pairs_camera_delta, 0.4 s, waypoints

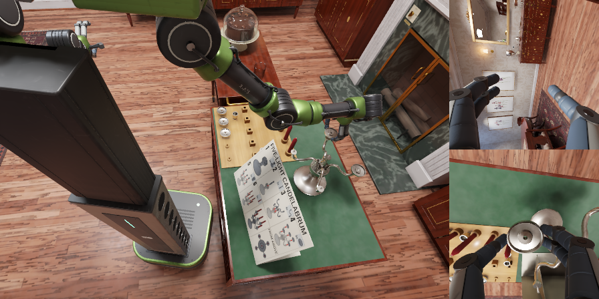R 470 -77 1010, -3 57 82, 33 78 -53, 49, tips 0 -33 145, 12 34 147, -12 33 147. L -572 -481 976, -12 -73 67, -1 67 74, 80, tips 0 49 146, 12 -48 147, -12 -48 147. Base. Camera 1817, 2 -53 -85

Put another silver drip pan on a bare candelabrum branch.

R: position x=+1 y=+5 z=+8 rotation rx=+0.1 ry=+0.6 rz=-0.3 grip=-15 thumb thumb_x=+0 thumb_y=+19 thumb_z=-5 index index_x=+0 index_y=-16 index_z=-3 middle middle_x=+0 middle_y=-16 middle_z=-3 | L: position x=+0 y=+0 z=+0 rotation rx=+0.0 ry=+0.1 rz=-0.1 grip=+1 thumb thumb_x=+0 thumb_y=+0 thumb_z=+0 index index_x=+0 index_y=+0 index_z=+0 middle middle_x=+0 middle_y=+0 middle_z=+0 | base forward=+0 left=+0 turn_left=+0.0
